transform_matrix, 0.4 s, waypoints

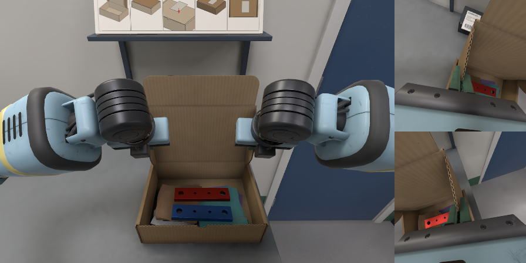R 545 -139 205, 60 -6 -80, -10 -99 0, 3. L 544 119 207, 60 8 -80, 13 -99 0, 3. Base. Head 0 36. Camera 181 0 511, 81 0 -59, 0 -100 0
right matrix: 0.795 -0.101 0.598 0.545 -0.083 -0.995 -0.058 -0.139 0.601 -0.004 -0.799 0.205; gripper: 0.003
left matrix: 0.791 0.125 0.599 0.544 0.100 -0.992 0.075 0.119 0.604 0.000 -0.797 0.207; gripper: 0.003
base: 0.000 0.000 0.000
head: 0.000 0.627

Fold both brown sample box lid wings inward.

right matrix: 0.686 -0.095 0.721 0.524 -0.081 -0.995 -0.054 -0.138 0.723 -0.022 -0.691 0.193; gripper: 0.004
left matrix: 0.677 0.120 0.726 0.524 0.093 -0.993 0.078 0.118 0.730 0.015 -0.684 0.193; gripper: 0.005
